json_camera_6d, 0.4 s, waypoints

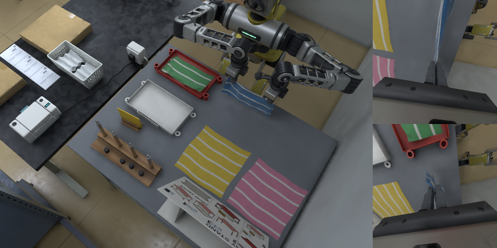R 215 -200 1303, 0 46 89, 62 -70 36, 7. L 364 -101 1251, 1 45 89, 62 -70 34, 2. Base. Camera 1236, -1 -45 -89
{"right": {"position": [0.215, -0.200, 1.303], "rotation": [-0.784, -0.552, 0.283, 0.621, -0.697, 0.359], "gripper": 0.007}, "left": {"position": [0.364, -0.101, 1.251], "rotation": [-0.783, -0.553, 0.285, 0.622, -0.704, 0.343], "gripper": 0.002}, "base": [0.000, 0.000, 0.000]}

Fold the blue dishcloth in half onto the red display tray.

{"right": {"position": [0.213, -0.202, 1.303], "rotation": [-0.784, -0.554, 0.281, 0.621, -0.698, 0.358], "gripper": 0.007}, "left": {"position": [0.362, -0.104, 1.252], "rotation": [-0.783, -0.557, 0.278, 0.622, -0.703, 0.345], "gripper": 0.000}, "base": [0.000, 0.000, 0.000]}
